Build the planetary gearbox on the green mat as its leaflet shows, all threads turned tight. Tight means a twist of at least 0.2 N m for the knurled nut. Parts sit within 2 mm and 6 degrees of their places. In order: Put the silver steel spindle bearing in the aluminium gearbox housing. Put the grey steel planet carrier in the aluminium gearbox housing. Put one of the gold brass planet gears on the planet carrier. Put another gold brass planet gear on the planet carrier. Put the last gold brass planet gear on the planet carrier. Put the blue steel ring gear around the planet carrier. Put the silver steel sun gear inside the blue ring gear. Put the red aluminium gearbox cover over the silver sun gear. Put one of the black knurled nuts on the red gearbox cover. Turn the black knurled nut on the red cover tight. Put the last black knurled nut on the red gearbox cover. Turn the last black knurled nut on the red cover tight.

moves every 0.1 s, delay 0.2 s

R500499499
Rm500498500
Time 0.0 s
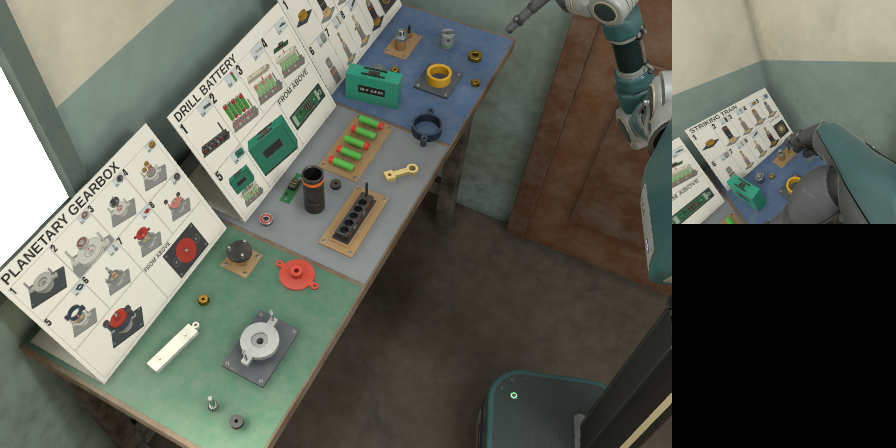C555 R586721538426566510507493599096t515488623i521606624m504606625r487607622l472604602e660764500

Ri498500500m500481499r500489501l500498501
R500500498i496500500m500456485r500458494l502476507
Ri495500500m502445462r502437467l506446496
Rm502460457r503450448l507440468
Ri498500500m502483470l505463455
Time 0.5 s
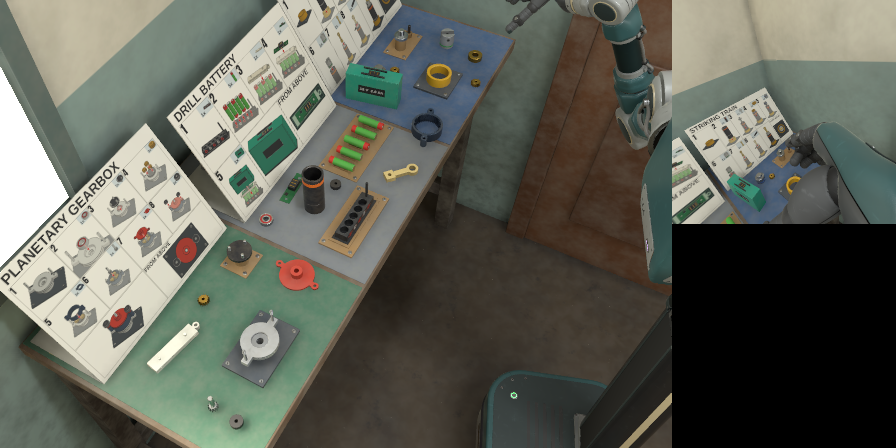C555 R586721538426566510507493599085t515488623i518605624m504571617r487576620l473588608e660764500

Rl501490465
Rm500499494l500500486
Rm500500495r500501495l500501494
hold
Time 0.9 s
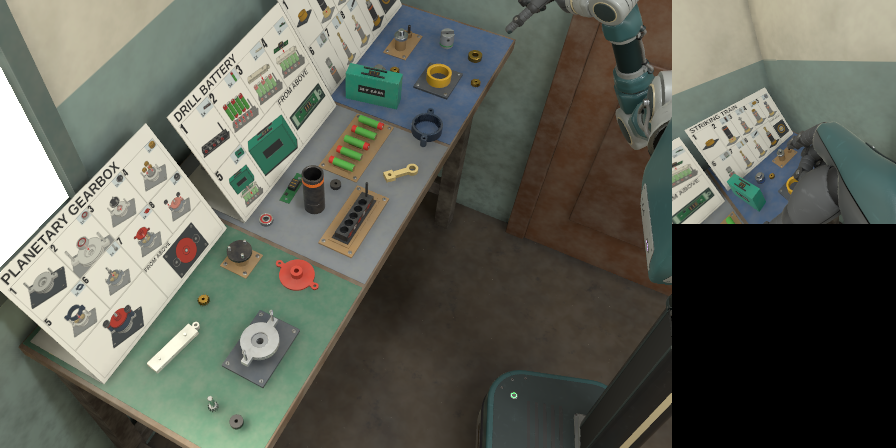C555 R586721538426566510507493599071t515488623i515605624m506543579r490539571l479538566e660764500

R498499499501499500500
R495499499502498500500
R492498500503498499500
R488498500504497499500e493501501
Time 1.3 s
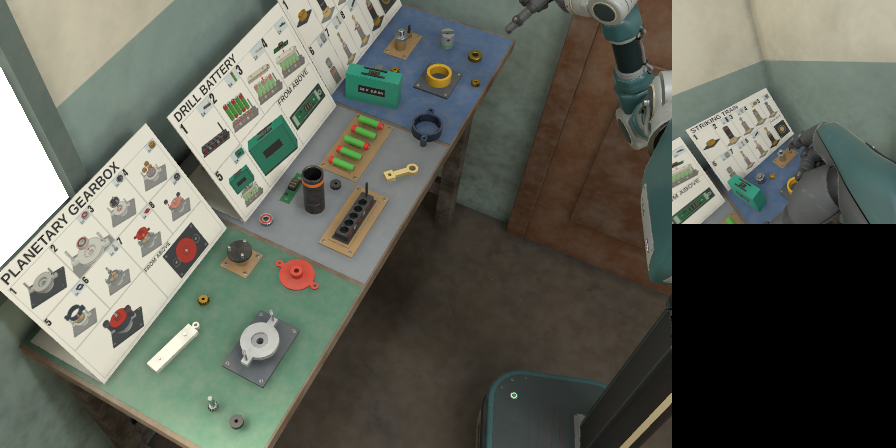C555 R586721538425566510506492599072t515488623i515606624m506543574r490540566l479539560e660764500

R484498500505495499500e490503500
R480498499506494499500e490502501
R478497499508494499500e491501502
R475497499509493498500e489501503
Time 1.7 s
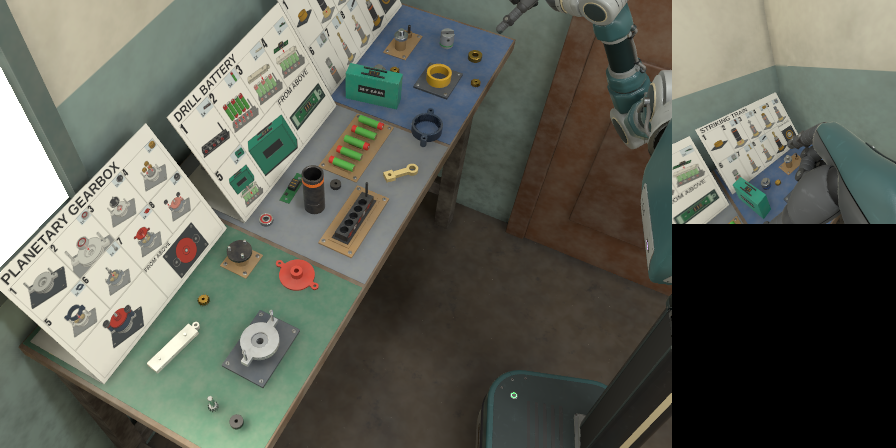C555 R580721538426567510500486599072t515488623i515606624m506543574r490540566l479539560e657764501

R471497498511492498500e487500503
R468496497512491498500e486500503
R465496495514490497500e485499503
R462496493516490497500e484499503
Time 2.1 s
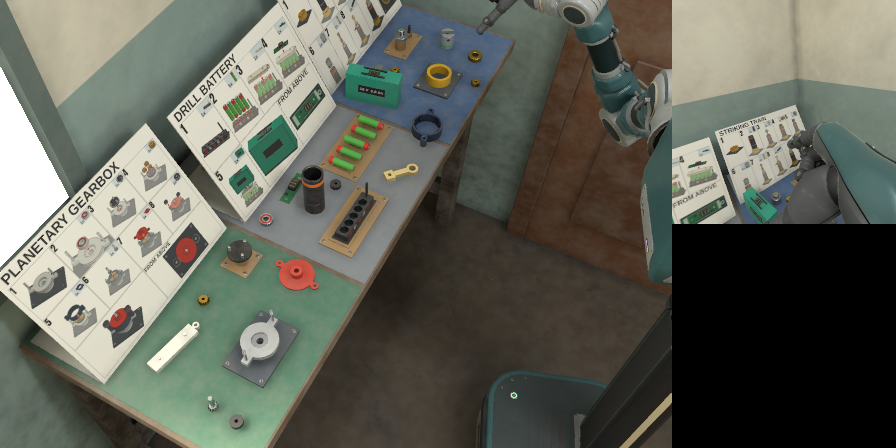C555 R568720538427567511488472595072t515488623i515606624m506543574r490540566l479539560e652764503

R460496490517490497500e483499503
R458495488519489496500e482498504
R456495485522488496500e482497504
R455495482524488496500e482497504
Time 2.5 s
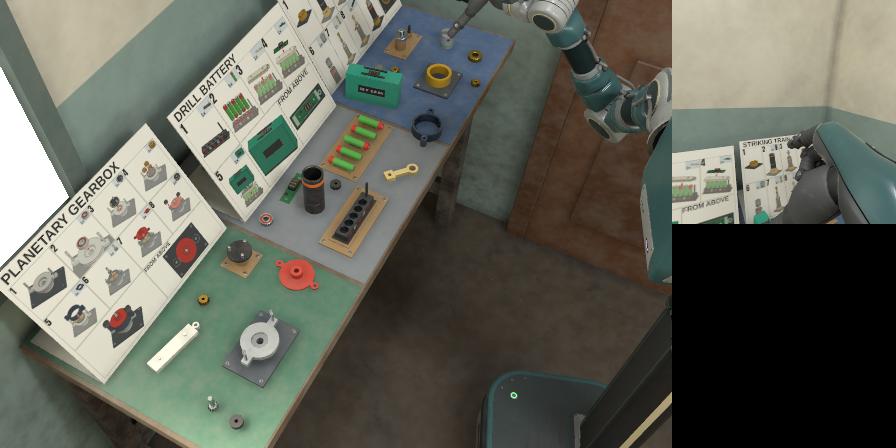C555 R551718536429568516472452583072t515488623i515606624m506543574r490540566l479539560e645763505

R454496478526488496500e482496504
R453496473528488496500e481494505
R453497469530487496500e481493505
R454498465531486496500e482492505
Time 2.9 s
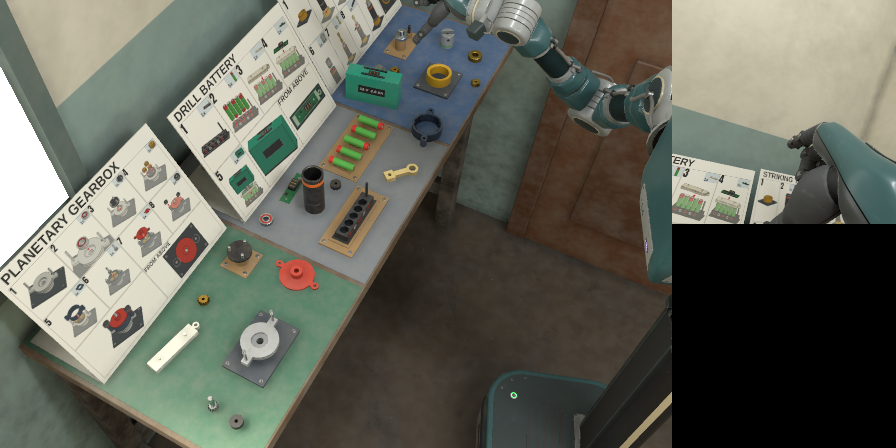C555 R531717528430566528455429554072t515488623i515606624m506543574r490540566l479539560e636761507

R456500461534486496500e482491505
R457501457536486497500e482490506
R459501454539486499500e482488507
R462497451543485502500
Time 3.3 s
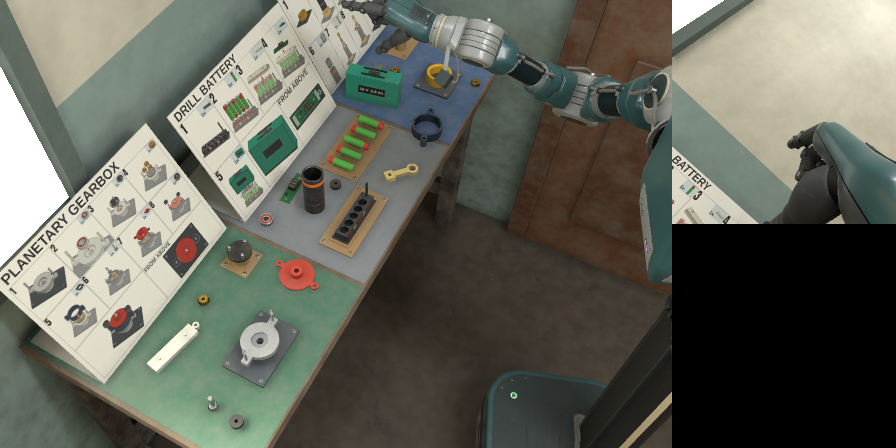C555 R511716514427553542443418505072t515488623i515606624m506543574r490540566l479539560e627758509

R464490447547484505500
R468481443552483509500
R473474443555483513500
R481470446556484517500
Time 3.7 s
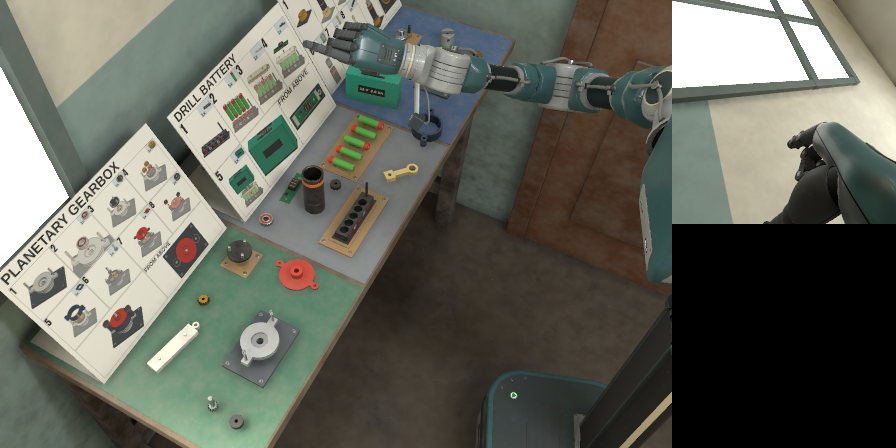C555 R493712493415518550452434442072t515488623i515606624m506543574r490540566l479539560e618752512

R488471449555484518500
R494477453554484518500
R498485458554484518500
R501495462554484517500
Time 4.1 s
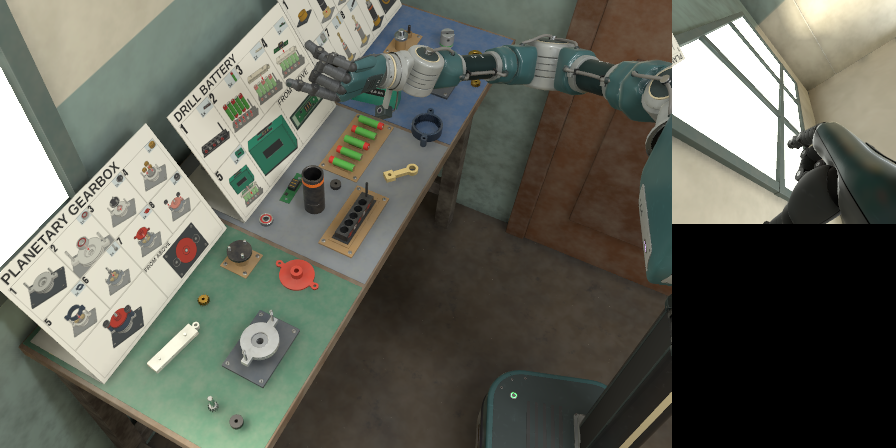C555 R485699469409465521480494402072t515488623i515606624m506543574r490540566l479539560e607739516

R504505465554484516500
R506516467553483514500
R508525468552482512500e483468499
R509532468551480510500e481467496
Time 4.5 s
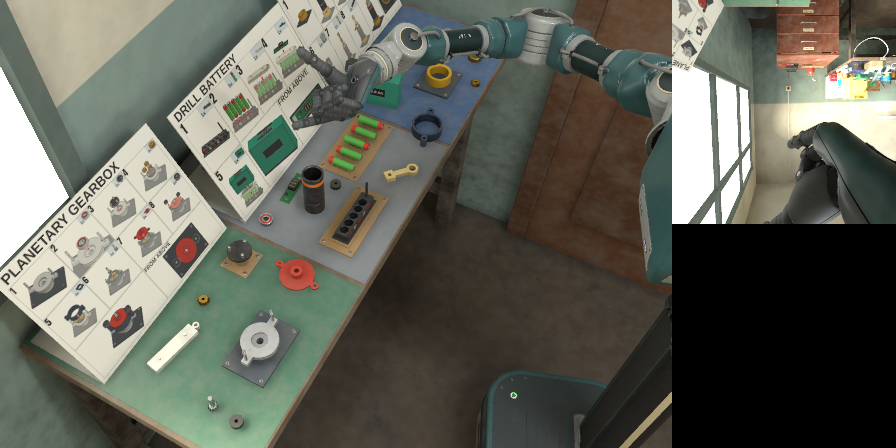C555 R486698452423449462495564424072t515488623i515606624m506543574r490540566l479539560e600724519

R511538469550479509500e480469493
R512541472549479508500e479470490
R512541478548479508500e478470487
R511538486546480507500e478470485
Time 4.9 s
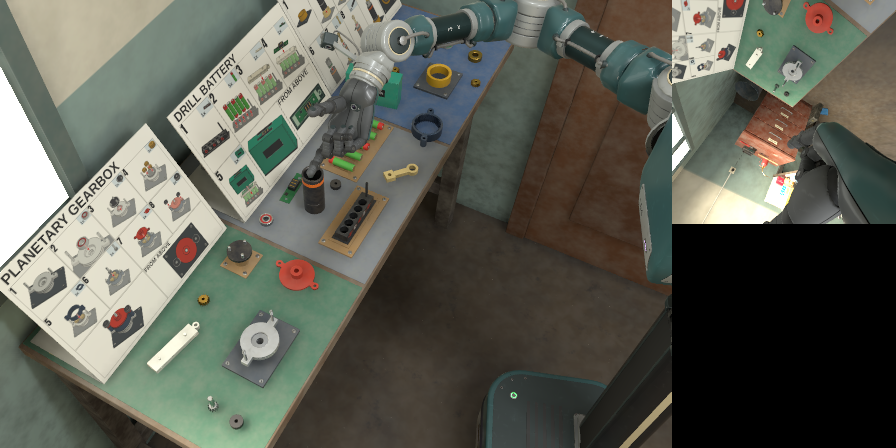C555 R491715437449486415494599487072t515488623i515606624m506543574r490540566l479539560e592711518

R510533495544482506500
R508526503542483505500e482470483
R505520511540485505500e486468484
R502513517538488505500e489470485
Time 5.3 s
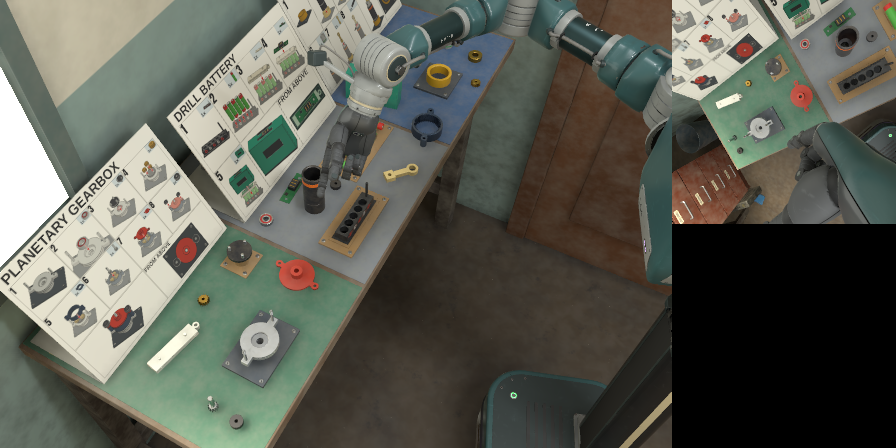C555 R496733433474542413478585548072t515488623i515606624m506543574r490540566l479539560e584699512

R500507520535490504500e490476485
R498502521532491503500e492478486
R498498522529493503500e494479487
R498493521526495503500e496481489
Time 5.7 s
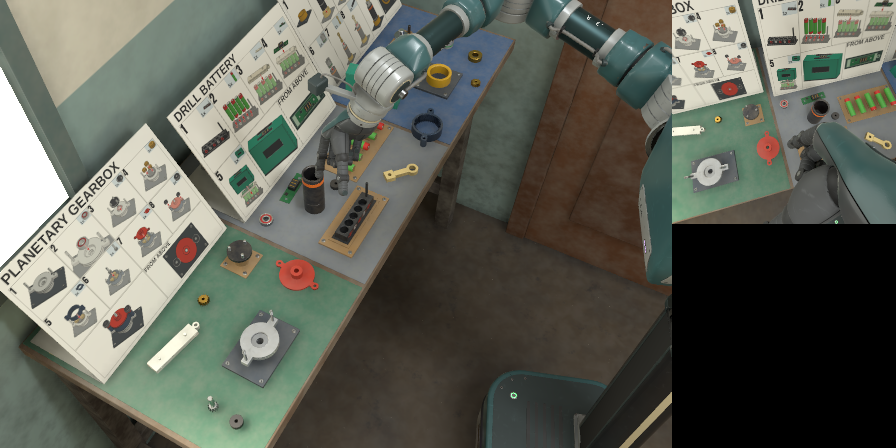C555 R497740443483581443462548579072t515488623i515606624m506543574r490540566l479539560e579686506

R498491519522496502500e497483490
R498491516519497502500
R499492513515498502500
R500493509512498501500
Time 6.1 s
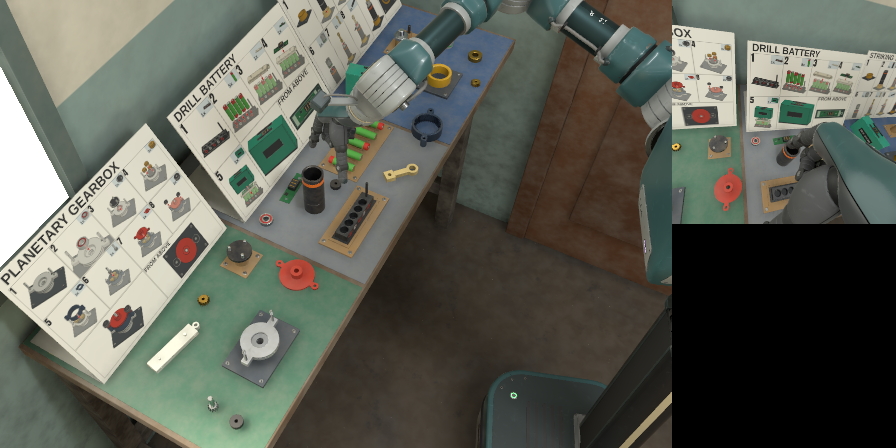C555 R496737454483595474454515587072t515488623i515606624m506543574r490540566l479539560e577677501

R500494506508499501500
R500497503504500501500
R501499500502500500500
hold
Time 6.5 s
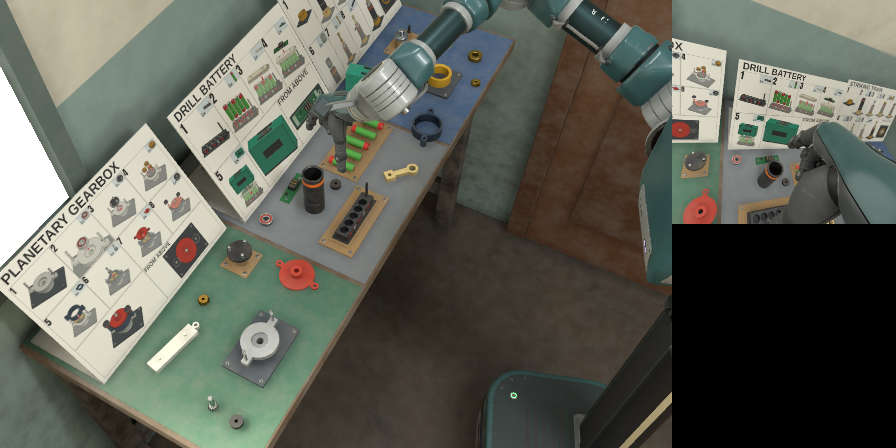C555 R495735459482598489451501587072t515488623i515606624m506543574r490540566l479539560e577674499

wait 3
R501499498
R502499497
hold
R502499497
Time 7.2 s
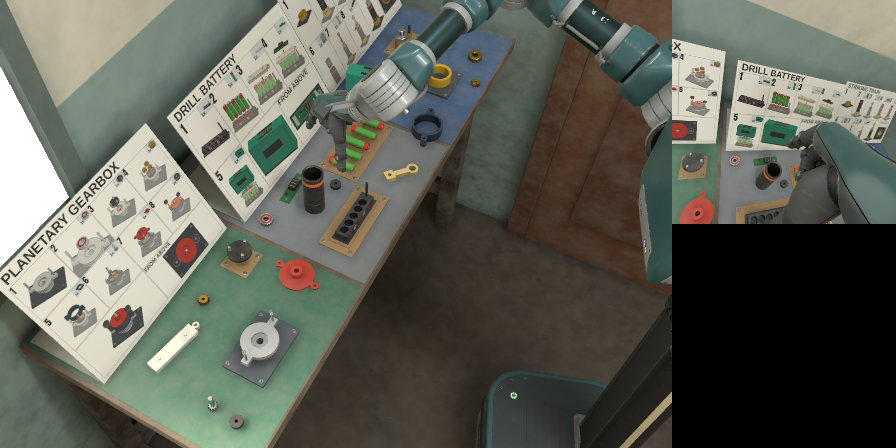C555 R495735459482598490451500587072t515488623i515606624m506543574r490540566l479539560e577674498

hold
hold
B501501499
B505505495
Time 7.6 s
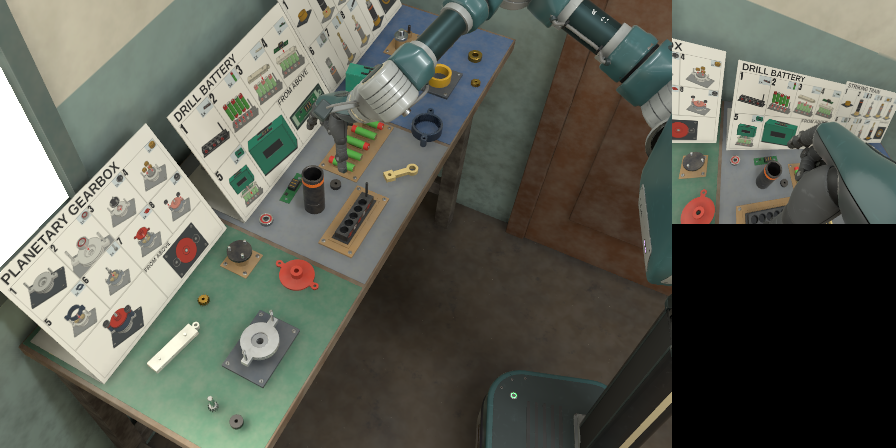C555 R495735459482598490451500587072t515488623i515606624m506543574r490540566l479539560e576673498

B514513487
B524521478
B532529470
B539535464
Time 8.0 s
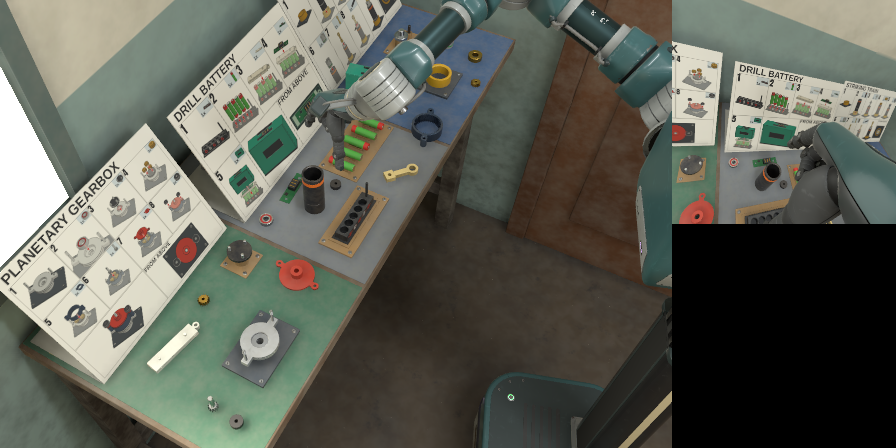C555 R493734460481598490454500589072t515488623i515606624m506543574r490540566l479539560e575673497

B545539459
B548541455
B548542454
B547541456
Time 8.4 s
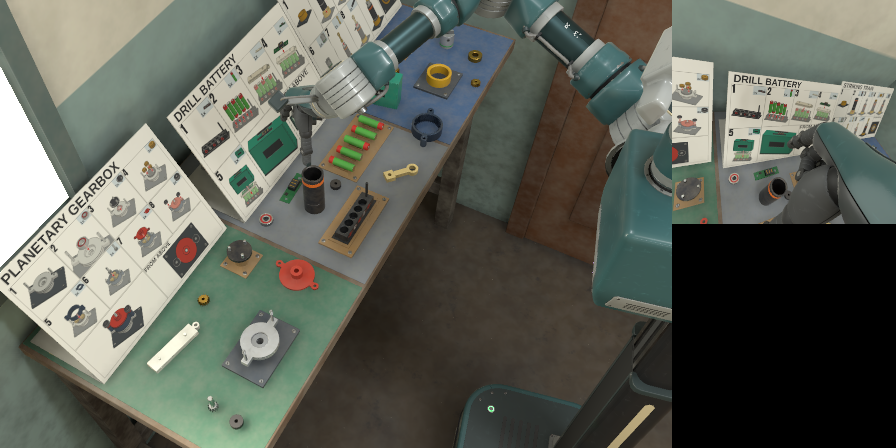C555 R479735465481598493464500593072t515488623i515606624m506543574r490540566l479539560e566674493

B544538459
B539534463
B532528469
B524521477
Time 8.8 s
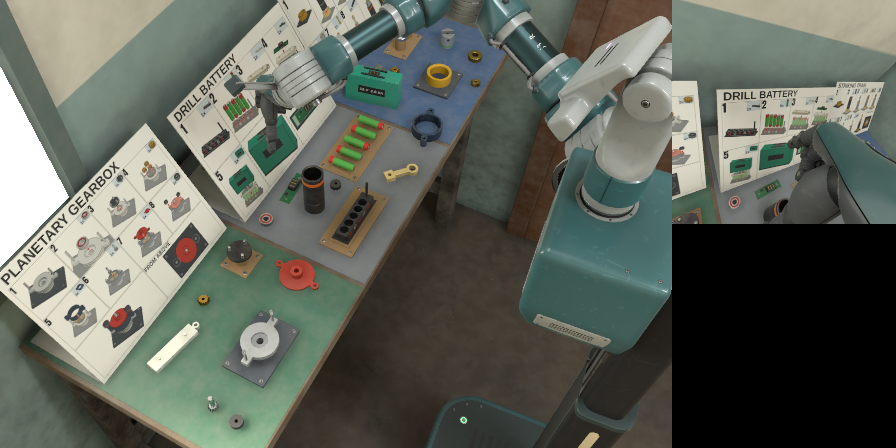C555 R466735473480598495476500597072t515488623i515606624m506543574r490540566l479539560e556673490

B515514486
hold
hold
hold
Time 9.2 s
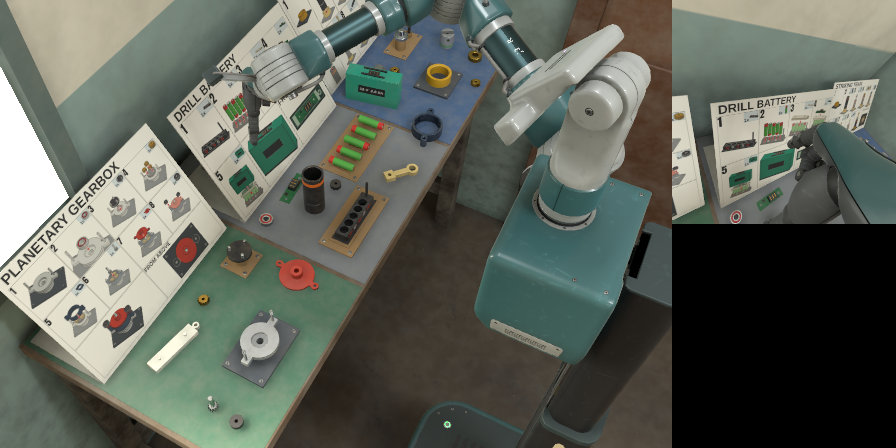C555 R460735478480598496482500598072t515488623i515606624m506543574r490540566l479539560e550673489

hold
hold
hold
hold
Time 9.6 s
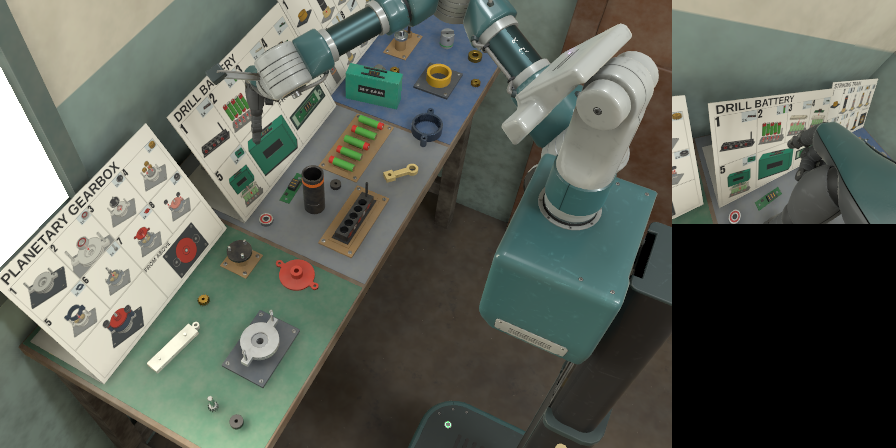C555 R461734478480598496482500598072t515488623i515606624m506543574r490540566l479539560e550673489

hold
hold
hold
hold
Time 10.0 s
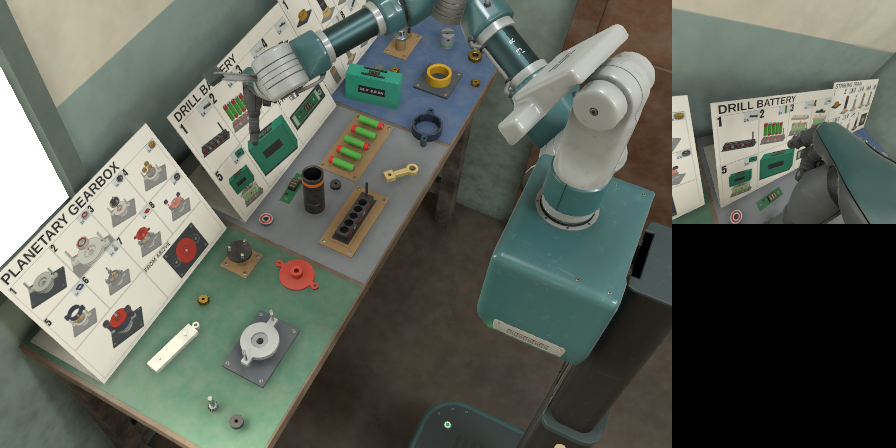C555 R460735477480598496482500598072t515488623i515606624m506543574r490540566l479539560e550673488

R500503498e499504500
R500509498e499510500
R501515498e500517500
R501520499e500522500
R501524499e499525501
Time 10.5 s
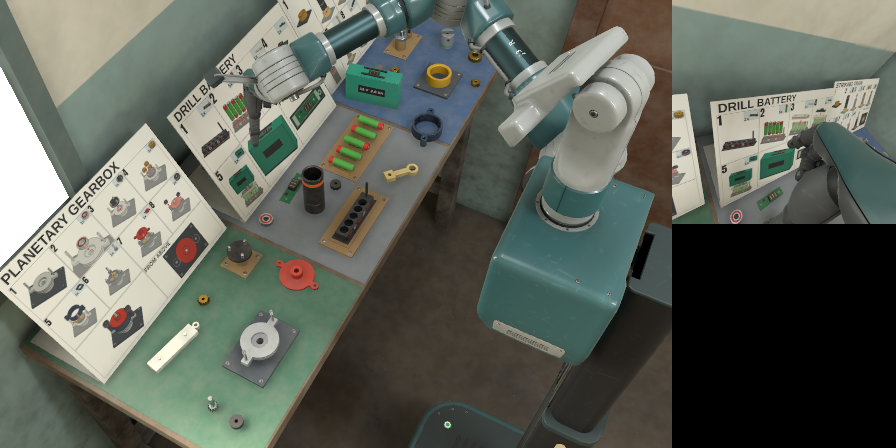C555 R460737477480598496482500598072t515488623i515606624m506543574r490540566l479539560e550675488

R500525498e499524501
R500523498e499522500
R501520498e500522500
R501521498e500523500
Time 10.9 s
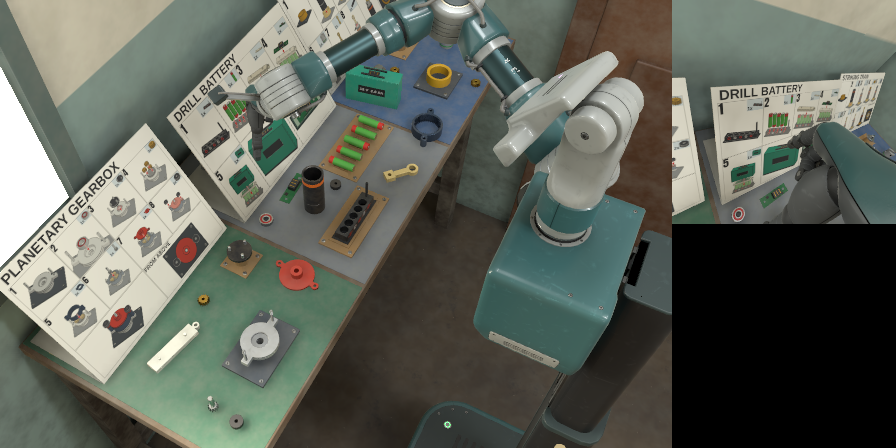C555 R460747477480598496482500598072t515488623i515606624m506543574r490540566l479539560e550685489

R501522498e500523500
R500521499e499523500
R500519499e500522500
R501521499e500523500
